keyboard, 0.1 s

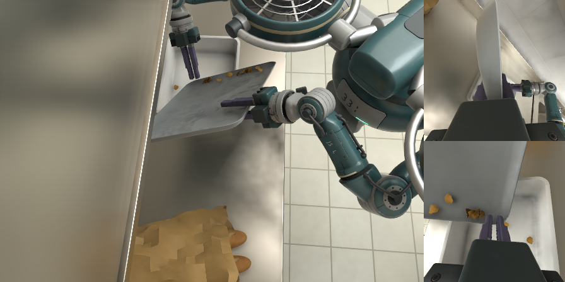R -117 1045 674, 17 74 -65, -96 27 6, 7. L -11 834 441, -75 59 30, -30 -71 63, 18. Camera 2055, -6 92 40, 100 6 0

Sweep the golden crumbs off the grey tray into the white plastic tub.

R> z2 L> x5
